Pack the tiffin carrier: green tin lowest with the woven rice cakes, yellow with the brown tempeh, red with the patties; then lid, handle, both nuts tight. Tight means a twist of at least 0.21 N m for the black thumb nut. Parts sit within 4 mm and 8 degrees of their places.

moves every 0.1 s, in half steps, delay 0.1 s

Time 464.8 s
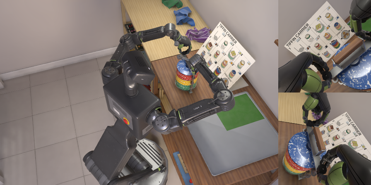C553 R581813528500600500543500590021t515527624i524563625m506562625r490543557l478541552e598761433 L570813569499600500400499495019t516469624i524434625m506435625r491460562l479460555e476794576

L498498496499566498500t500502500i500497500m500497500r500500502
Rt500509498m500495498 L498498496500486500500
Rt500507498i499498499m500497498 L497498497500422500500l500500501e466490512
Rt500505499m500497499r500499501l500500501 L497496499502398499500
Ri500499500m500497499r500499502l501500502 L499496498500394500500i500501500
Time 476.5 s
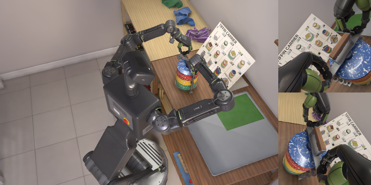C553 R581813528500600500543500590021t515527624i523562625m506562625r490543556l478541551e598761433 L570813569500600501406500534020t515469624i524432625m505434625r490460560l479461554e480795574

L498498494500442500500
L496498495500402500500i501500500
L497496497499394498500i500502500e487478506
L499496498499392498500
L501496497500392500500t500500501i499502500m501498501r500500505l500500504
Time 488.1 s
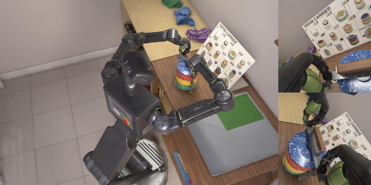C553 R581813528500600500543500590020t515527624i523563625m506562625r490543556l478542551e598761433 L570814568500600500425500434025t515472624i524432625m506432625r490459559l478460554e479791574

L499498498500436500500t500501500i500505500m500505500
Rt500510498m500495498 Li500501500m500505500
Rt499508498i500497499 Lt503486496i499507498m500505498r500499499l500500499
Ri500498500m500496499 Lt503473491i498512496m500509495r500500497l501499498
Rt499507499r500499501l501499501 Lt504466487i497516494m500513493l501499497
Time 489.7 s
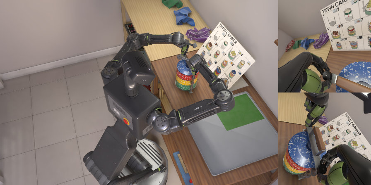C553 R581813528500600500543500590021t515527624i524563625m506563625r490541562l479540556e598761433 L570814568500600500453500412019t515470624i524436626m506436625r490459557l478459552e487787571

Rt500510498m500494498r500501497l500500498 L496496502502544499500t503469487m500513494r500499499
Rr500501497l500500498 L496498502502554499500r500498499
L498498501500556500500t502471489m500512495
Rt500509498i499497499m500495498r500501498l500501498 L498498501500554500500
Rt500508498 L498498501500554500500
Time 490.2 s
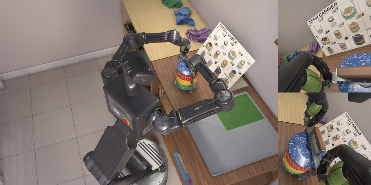C553 R581813528500600500543500590021t515527624i523563625m506563625r490542557l479540553e598761433 L570814569500600500424500435018t515470624i524435626m506437625r490457556l478458551e481790574

Rt500507498i500498499m500496498 L497498499500556500500t500473489i498514495m500511495
Rr500500501 L497498499500556500500
Rt500507499i500498500l500500501 L499498498499556498500t499474490m500510495
Rt500510498i499497500m499494498 L498498496499552498500
Rt500512497i499496499r499500499 L499496494500538500500t501473489i498517494m500510495
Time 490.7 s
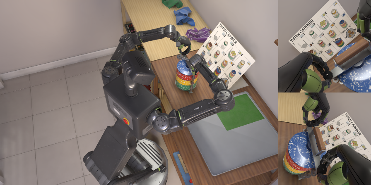C553 R581813528500600500543500590021t515526624i524563625m507562625r490543557l478541551e598761433 L570814569500600500402500479017t515468624i524434626m506438624r490457556l478458551e475793576

Rl500500499 L499496494500526500500e502500499
Rt501510497i500498499m500495498 L499496494500520500500
Rt501509498 L499496492500520500500
L499496492500520500500
Rt500511498i499497499 L499496492500520500500
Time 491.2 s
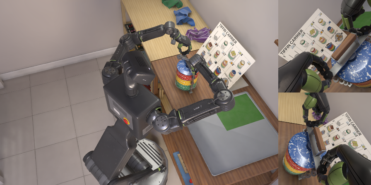C553 R581813528500600500543500590021t515527624i523562625m506562625r489543556l478541551e598761433 L570814570500600500400500505017t515468624i525434626m506438624r490457556l478458551e475794576

Rt501512497 L499496492500520500500
L499496492500520500500
Rl501501500 L499496492500518500500
L499496492500520500500t499473489i497518494m500509496
L499496492500520500500
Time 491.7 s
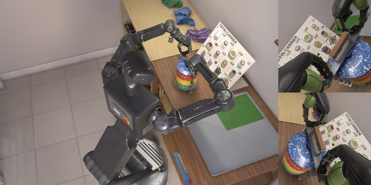C553 R581813528500600500543500590021t515527624i523562625m506562625r489543556l478541551e598761433 L570814570501600500402501521017t516468624i525434626m506439624r490457556l478458551e476795575

L499496492501520502500
L499496492499520503500
L499496492498520501500
L498498490500520500500
L498498490500520500500t497473489m500507497
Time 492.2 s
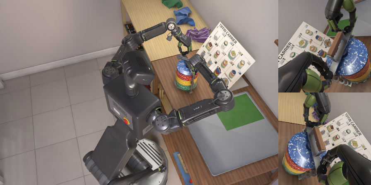C553 R581813528500600500543500591021t515527624i523562625m506562625r489543556l478542551e598761433 L570814570500600500407500537016t516468624i524434626m506439624r490457556l478458551e479795574

L498498496500496500500
hold
hold
R499498498
hold
Rm500493497 Lt498480493i498513496m500505498
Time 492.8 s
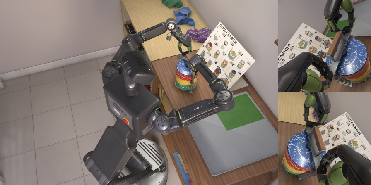C553 R581813528500600500542500591020t515527624i523563625m506562625r489543556l478542551e598761433 L570814570501600500407501538016t515468624i524434626m506439624r490457556l478458551e479795574

Lt499493498i499505499m500502499
Lt500501500i500499500m500499500
L499498498500502500500t500503500i500497500m500497500
Lt500504500i500495500m500495500
Lt500506500i500495500m500493501r500502504l501502503
Li500499500r500501503l500501503
Lt500502500i500502500r500502507l501502505
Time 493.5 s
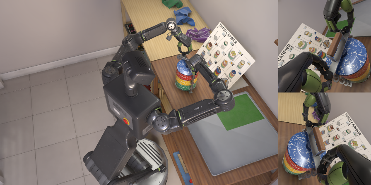C553 R581813528500600500543500591020t515527624i523563625m506562625r489543556l478542551e598761433 L570814569501600500408501539027t515473624i524429626m506434624r490458557l478458552e479795574

Lr500500504l500501502
Lr500500504l500500502
Lr500500502l500500502
Lr500500502
Lr500500502l500500502
L498496496500498500500r500500502
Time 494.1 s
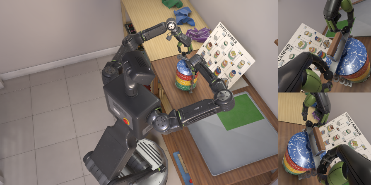C553 R581813528500600500543500591020t515527624i523563625m506562625r489543556l478542551e598761433 L570814570501600500408501539029t515475624i524431626m506431625r490459564l478460558e479795574

L497496493500484500500r500501501l500500501
L493498490501470502500
L494500492501458502500
L498498496500450500500l501501501
L499496498500434500500
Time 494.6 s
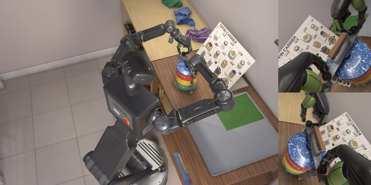C553 R581813528500600500543500591020t515527624i523563625m506562625r489543556l478542551e598761433 L569814568500600500401500515029t515475624i524431626m506431625r490460566l478460559e477795575

L497496499500418500500t500496500i500506499m500505500
L498496496502412499500
L501496497501418497500i500501500m500505500e521476493
L499498498499450498500t499497500m500501500
Lt500496499i499502499m500502499
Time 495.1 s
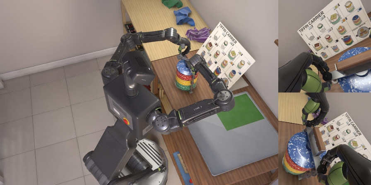C553 R581813528500600500542500591020t515527624i523563625m506562625r489543556l478542551e598761433 L569814568500600500415500447023t515473624i524434625m506436625r490460566l479461560e477791575

Lt502485496i499508498m499507497r500499498l500500498
Lt502484495i499509497m499508496r500500497l501500497
Lt502482494i499510497m499509496r500500497
Lt502481493i498510497r500500497l501500497
Rt500512497 Lt503480493i498511497m500509496r500500497
Lt503480493r500500497l500500498
Lt503479493m500510496r500500497l500500498
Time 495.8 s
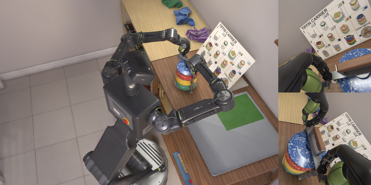C553 R581813528500600500543500591020t515527624i523563625m506562625r489543556l478542551e598761433 L569814568500600500416500445018t514470623i523435625m506437624r490460562l479461556e478790575

L500496496i499512497l500500498
Lt503478492r500499497l500499498
Lt504477492i498512496l500499498
Lt504474490i498513495m500512495
Lt504472489i498515495m500513495r499499499l500499499
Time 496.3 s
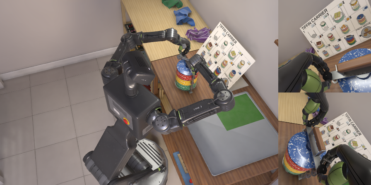C553 R581813528500600500543500590020t515527624i523563625m506562625r489543556l478542551e598761433 L569814568500600500416500445018t514470624i524436625m506437624r491459557l479460552e478790575

L498496496500506500500
L500496496500518500500t505472489r499499499l500499499
L500496496500526500500r500498499l500499499
L500496496500528500500
L499496494500528500500
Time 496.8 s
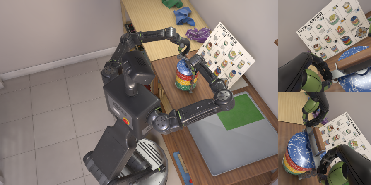C553 R581813528500600500543500590020t515527624i523562625m506562625r489543556l478542551e598761433 L569814569500600500410500456018t517470624i524436625m506438625r490457556l478458551e477791575

L499496494500530500500
L501496493500530500500t499472489m499510495
L501496491500530500500
L501496491500526500500
L501496491500518500500t496473489i498517494
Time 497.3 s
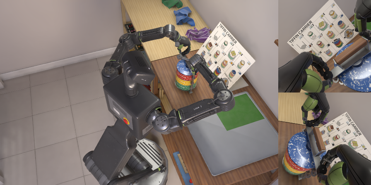C553 R581813528500600500543500590020t514527624i523562625m506562625r489543556l478542551e598761433 L569814569500600500402500480017t520469624i524434626m505440624r490457556l478458551e475793576

L499496492500514500500
L499496492500512500500t494474489m501508496
L499496492498512501500
L501496491498512501500t493475490
L501496491500512500500
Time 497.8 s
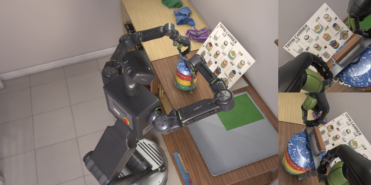C553 R581813528500600500543500590020t514527624i523562625m506562625r489543556l478542551e598761432 L569814569500600500401500490017t520469624i525434626m505440624r490457556l478458551e475793576

L498498496500498500500t492475490
hold
Lt491475490
hold
Lt490475490
Rt500508499i500498500m500496499 Lt496484495i498512497m501505498
Rt500502500i500499500m500499500 Lt499496499i499503500m500501500
R498498496t500499500i500502500m500502500 Lt501501500i500498500m500498500
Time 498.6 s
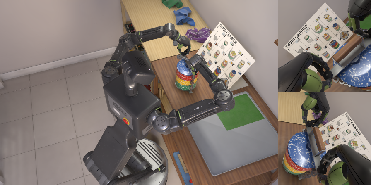C553 R581813528500600500543500590021t514526624i523562625m506562625r489543556l478542551e598761433 L569814569500600500401500489018t519469624i525433626m505440624r490457556l478458551e475793576

Rt500497500i500504500m500504500 Lt501503500i500497500m500496500
Rt500497500i500504500 Lt500505500i500495499m500493500r500501501l500500501
Lt497506500m501492500r500502504l500501504
Rt500499500i500502500m500503500r500499504l500500502 Lt496504500i499500499m501492500r500501503l501503504
Rt501500500i500502500m500503500l501498505 Li499502500m501497501r500501506l500501504
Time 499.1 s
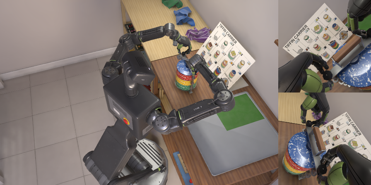C553 R581813528500600500543500590029t514523625i523567625m506566625r489543556l478542551e598761432 L569814569500600500401500489030t518475624i525428625m506432624r490458558l478459553e475793576

R499494498t501495500i500508500m500508500r501497504l501497504 L497494499t498506500i499497500m500494501l500500502
R499478498m500507500r500499505l501498505 L499482498l500500502
R497458497t500496500r500499505l500500503 L497464499m500496500r500500502
R492434492500504500500r500500504l500500503 L496444500r500500502l501500502
R485422480500512500500 L484430503500502500500r500500502
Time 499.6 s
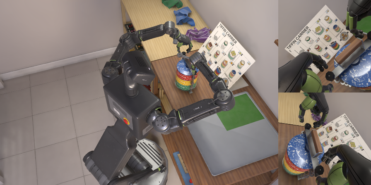C553 R581808528500600500543500590041t515519625i523575625m506575625r490540564l479540558e598760432 L569809569500600500401500489041t515481624i524425625m506425625r490459564l478460557e475792576

R471428462500524500500r500500501e478452485 L460430508500508500500l500500502
R458444448500532500500l500500501e474448481 L438436518500512500500r500501501
R452450444500536500500 L425442523500516500500r500501501
R454454444500536500500 L425448523500516500500l501500501
R458458448498534501500 L433456520500514500500
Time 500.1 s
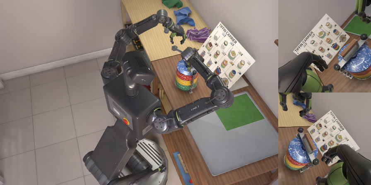C553 R572791516500600501565499576042t515518625i523575625m506575625r490540566l478539560e592748427 L555792573500600500400500499042t515482624i524425625m506425625r490460566l478460559e469785577

R466466456498530501500 L445464515498512501500
R476476469498520501500 L463474509498508501500
R484484478498512501500 L478484505500504500500l500501500
L492492501
R498496494500502500500 L497496499
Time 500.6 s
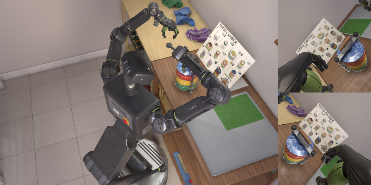C553 R565785507500600500579500562042t515518625i523575625m506575625r490540566l478539560e586740425 L544785577501600500400501507042t515482624i524425625m506425625r490460566l479461559e461783578

hold
hold
hold
hold
hold
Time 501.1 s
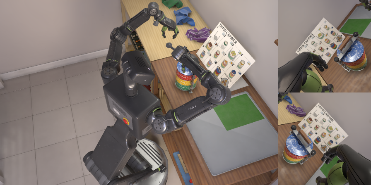C553 R565784507500600500579500562042t515518625i523575625m506575625r490540566l478539560e586740425 L544785577500600500400500507042t515482624i524425625m506425625r490460566l479461559e461783578

hold
hold
hold
hold
hold
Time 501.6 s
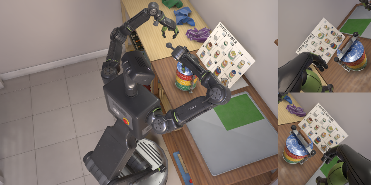C553 R565784507500600500579500562042t515518625i523575625m506575625r490540566l478539560e586740425 L544785577500600500400500507042t515482624i524425625m506425625r490460566l479461559e461783578

done
